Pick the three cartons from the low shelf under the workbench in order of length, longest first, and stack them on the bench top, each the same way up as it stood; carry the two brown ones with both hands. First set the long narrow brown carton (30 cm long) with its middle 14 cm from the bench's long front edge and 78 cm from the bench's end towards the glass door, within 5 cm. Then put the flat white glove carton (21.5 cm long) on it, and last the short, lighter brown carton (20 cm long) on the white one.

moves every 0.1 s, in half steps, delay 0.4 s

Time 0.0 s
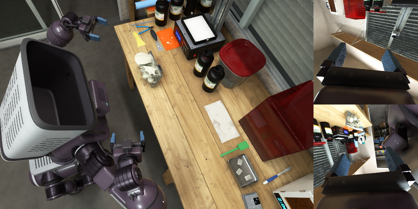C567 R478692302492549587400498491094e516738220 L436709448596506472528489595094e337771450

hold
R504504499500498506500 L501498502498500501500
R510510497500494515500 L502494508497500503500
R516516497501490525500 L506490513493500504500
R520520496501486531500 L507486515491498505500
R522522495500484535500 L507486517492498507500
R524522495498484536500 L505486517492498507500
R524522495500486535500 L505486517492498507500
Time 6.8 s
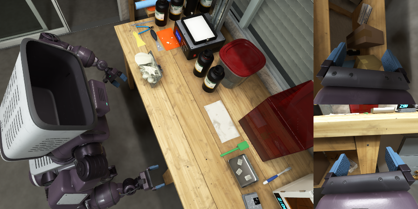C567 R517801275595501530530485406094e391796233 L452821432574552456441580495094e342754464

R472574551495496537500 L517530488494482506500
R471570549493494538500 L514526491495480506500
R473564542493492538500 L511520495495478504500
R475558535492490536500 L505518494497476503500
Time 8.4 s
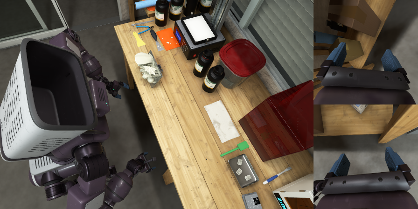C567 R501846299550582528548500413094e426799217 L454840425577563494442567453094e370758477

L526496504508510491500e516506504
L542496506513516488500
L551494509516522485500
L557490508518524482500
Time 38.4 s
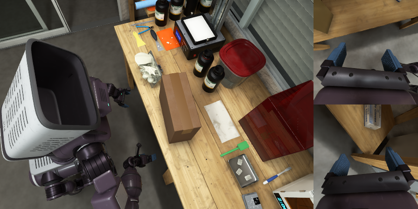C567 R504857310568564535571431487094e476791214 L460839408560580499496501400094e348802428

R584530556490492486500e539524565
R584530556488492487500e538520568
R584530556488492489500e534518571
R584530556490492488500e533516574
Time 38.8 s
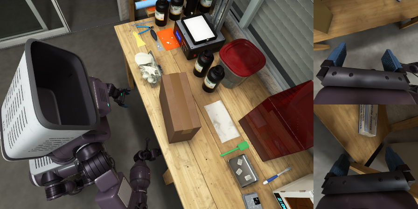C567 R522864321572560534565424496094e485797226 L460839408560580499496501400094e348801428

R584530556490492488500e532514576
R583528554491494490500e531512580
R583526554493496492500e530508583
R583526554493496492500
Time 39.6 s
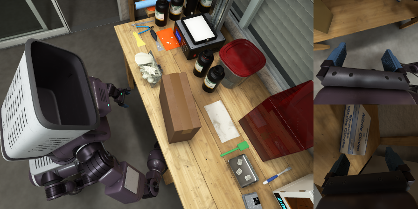C567 R558876344578552534551415513094e499804257 L460839408560580499496501400094e348802428

R549514531497498497500
R524508516
hold
R499502498
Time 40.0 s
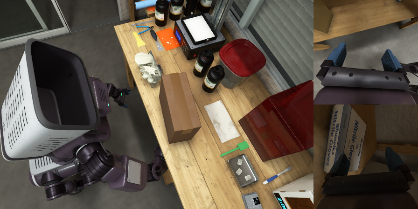C567 R576881355580550535546413518094e503805278 L460839408560580499496501400094e348802428

hold
R500504500
R501514502
R502528506
R502536506
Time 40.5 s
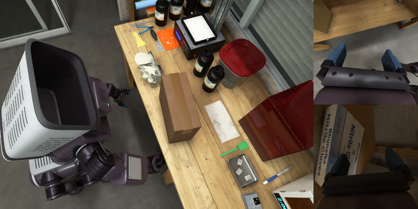C567 R580882358580549535545413519094e504804289 L460839408560580499496501400094e348802428

R502534506
R502520501
hold
hold
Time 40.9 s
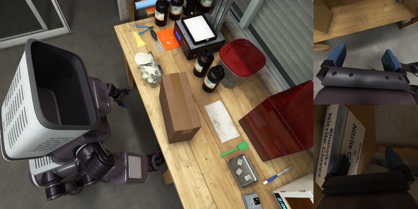C567 R581885359580549535545413519094e502804293 L460839408560580499496501400094e348802428

hold
R471514488500508500500
R447514477500514500500e485528429
R422516465501520502500e476534413
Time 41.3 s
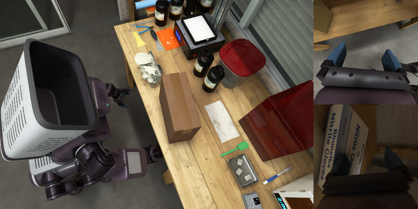C567 R581888360580549535545413519091e500803303 L460839408560580499496501400094e348801428

R414516459501522502500e465534425
R406516453501526502500e454534432
R412516445500528500500
R415518440501528502500
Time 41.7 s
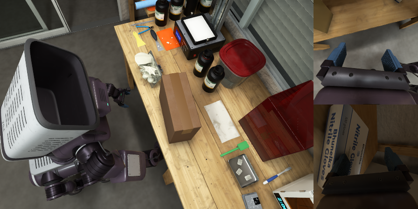C567 R576888358582549531545413518091e499806295 L460839408560580498496501400094e348801428

R424518436501528502500
R432516429501528502500
R444516421500530500500
R462516409500530500500e468508451
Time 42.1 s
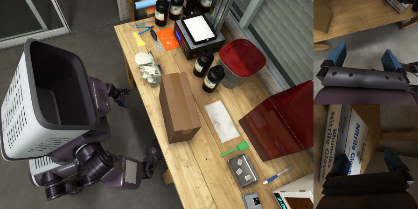C567 R559888350586549516548413509091e491812280 L460839408560580498496501400094e348801428

R475514403500526500500
R477498413500516500500
R473480433501502498500
R459480441501486491500
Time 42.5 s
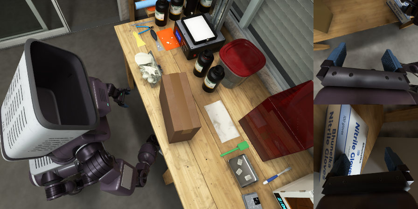C567 R545888337587549499549413499092e482817270 L460839408560580498496501400094e348801428

R443488442504474484500
R429502438503466482500e478474415
R427504439505464482500e484470419
R435504445504468484500e484474436
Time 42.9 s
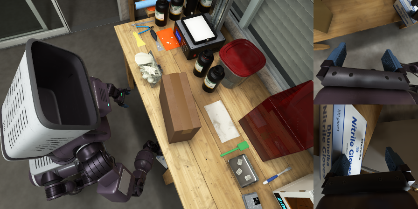C567 R540886321587548489548412493094e478816257 L460839408560580498496501400094e348802428

R444506454503474489500e485480452
R467502475502486493500e492488475
hold
hold
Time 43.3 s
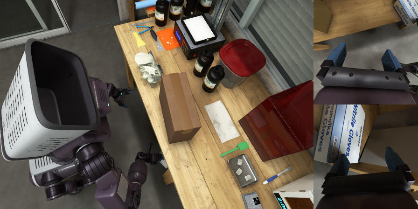C567 R527884309592537510537407500094e473811240 L460839408560580499496501400094e348801428

R500500500500500500500
R500502500499498498500
R499516502501492496500
R495534506501486491500
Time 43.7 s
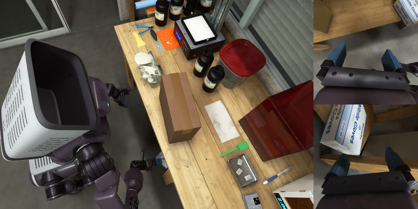C567 R519885303592532522532405503094e471808233 L460839408560580499496501400094e348801428

R493552511504478486500
R491566513505474482500
R490570514505472482500
R490566514504472484500
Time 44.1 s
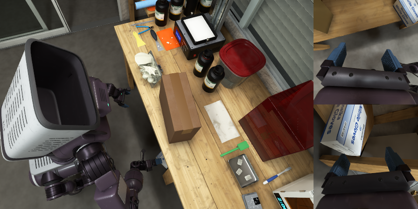C567 R519887304592530525530405504094e472808234 L460839408560580499496501400094e348801428

R498556515502476487500
R510546520503480489500
R527530527501488491500
R543514533
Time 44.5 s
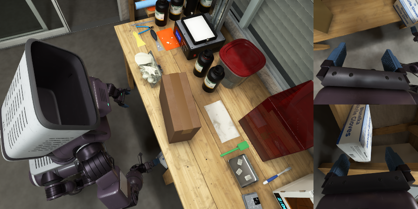C567 R517900306589517543516401505094e471814245 L460839408560580499496501400094e348801428

R549504531
R541502525
R526502517
hold
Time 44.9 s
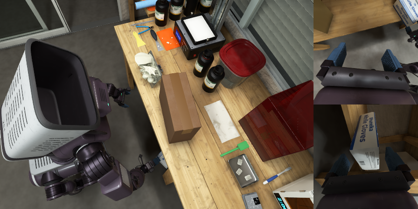C567 R521908311583509554508400505094e470820264 L460839408560580499496501400094e348801428

hold
hold
hold
R500500500500498500500
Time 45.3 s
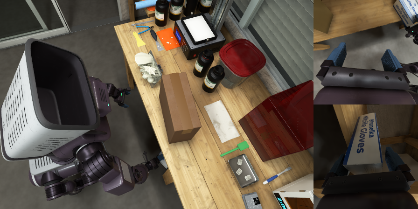C567 R528908316584509554508400505094e472820274 L460839408560580499496501400094e348801428

R499502498
R499502498500500500500
hold
R500500500
hold
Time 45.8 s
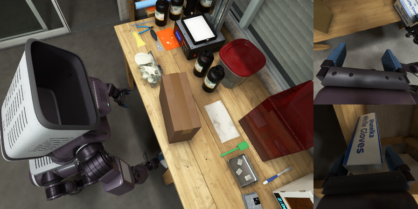C567 R528908316583510555508400505094e472820274 L460839408560580499496501400094e348801428

R500500500500500500461
R500500500
hold
hold
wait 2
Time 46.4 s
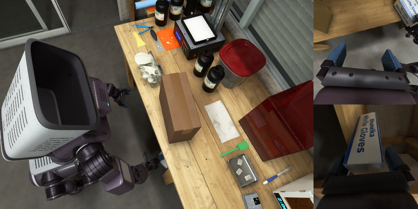C567 R528908316583510554508400505094e472821275 L460839408560580499496501400094e348801428

hold
hold
R500490500502500499500
R499474498503500497500
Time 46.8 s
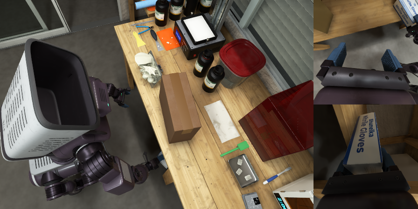C567 R528908316584509554507400505068e472821275 L460839408560580499496501400094e348801428

R496452495506500494500
R489436493507498489500
R471426486
R449424478505496494500
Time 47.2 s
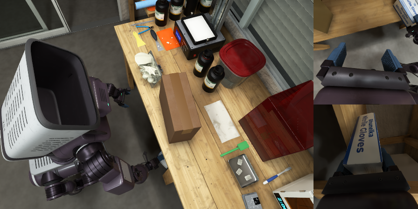C567 R528907316584508554506400504067e472820274 L460839408560580498496501400094e348801428

R434422470503496497500e504460398
R429420467503494495500e503458407
R427418466501492498500
R428416463501488498500
